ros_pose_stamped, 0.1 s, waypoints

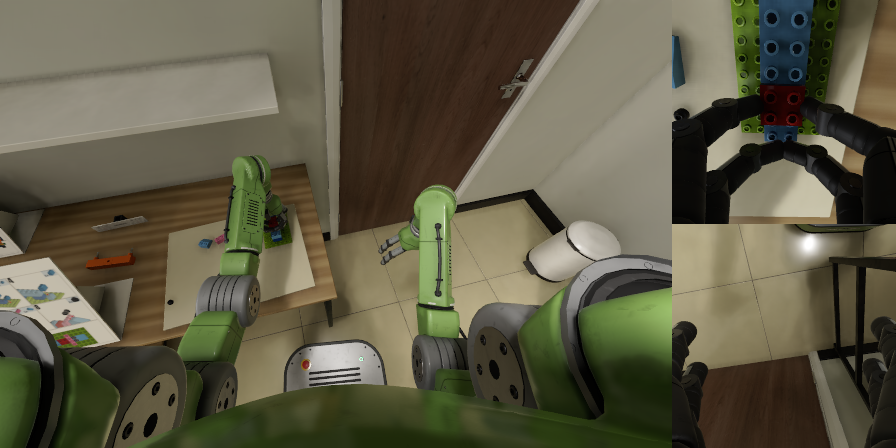R 388 -246 102, 0 0 -100, 0 100 0, 126, tips 18 -74 147, 18 74 147, -18 74 147, -18 -74 147. L 541 165 77, 0 0 -100, 20 -98 0, 24, tips 18 18 145, 18 -22 146, -18 -5 140, -18 5 140. Base. Camera 101 -6 784, 52 -5 -86, -9 -100 0
right_pose: {position: {x: 0.3876, y: -0.2461, z: 0.1019}, orientation: {x: 0.000, y: -1.000, z: 0.000, w: 0.001}}
right_gripper: {position: 0.1261}
right_thumb: {thumb_x: 0.0184, thumb_y: -0.0738, thumb_z: 0.1467}
right_index: {index_x: 0.0184, index_y: 0.0737, index_z: 0.1467}
right_middle: {middle_x: -0.0184, middle_y: 0.0737, middle_z: 0.1467}
right_ring: {ring_x: -0.0184, ring_y: -0.0736, ring_z: 0.1467}
left_pose: {position: {x: 0.5415, y: 0.1648, z: 0.0775}, orientation: {x: 0.995, y: 0.099, z: -0.002, w: 0.000}}
left_gripper: {position: 0.0245}
left_thumb: {thumb_x: 0.0180, thumb_y: 0.0183, thumb_z: 0.1455}
left_index: {index_x: 0.0184, index_y: -0.0222, index_z: 0.1457}
left_middle: {middle_x: -0.0184, middle_y: -0.0048, middle_z: 0.1401}
left_ring: {ring_x: -0.0184, ring_y: 0.0049, ring_z: 0.1403}
base: {forward: 0.0000, left: 0.0000, turn_left: 0.000}

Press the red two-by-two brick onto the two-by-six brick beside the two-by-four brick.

right_pose: {position: {x: 0.3869, y: -0.2465, z: 0.1019}, orientation: {x: 0.000, y: -1.000, z: 0.000, w: 0.000}}
left_pose: {position: {x: 0.5415, y: 0.1648, z: 0.0695}, orientation: {x: 0.995, y: 0.098, z: 0.000, w: 0.002}}
left_gripper: {position: 0.0098}
left_thumb: {thumb_x: 0.0190, thumb_y: -0.0127, thumb_z: 0.1295}
left_index: {index_x: 0.0184, index_y: 0.0231, index_z: 0.1197}
left_middle: {middle_x: -0.0184, middle_y: 0.0206, middle_z: 0.1238}
left_ring: {ring_x: -0.0184, ring_y: -0.0212, ring_z: 0.1226}
base: {forward: -0.0003, left: 0.0006, turn_left: 0.000}
